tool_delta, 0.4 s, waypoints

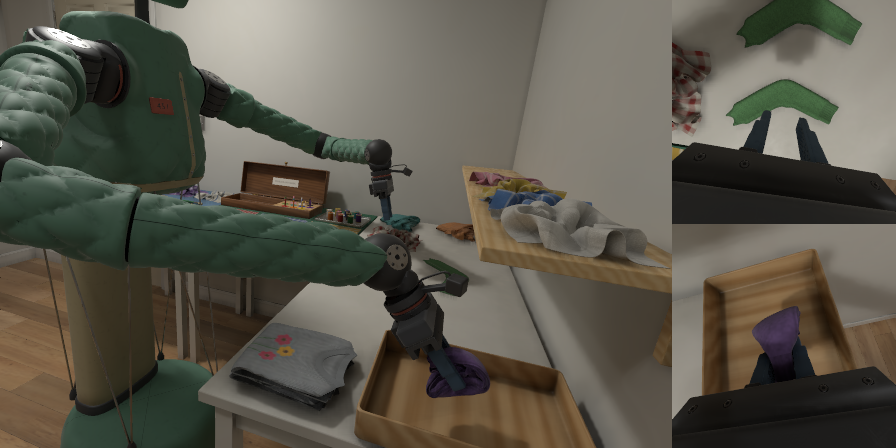R 213 349 473, 61 77 -21, -32 0 -95, 21. L 194 259 1161, 25 97 -8, -32 0 -95, 36. Base. Camera 1213, 2 25 97, 100 -8 0

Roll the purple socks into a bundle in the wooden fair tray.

R526514549500494500499 L500500501 B500500500
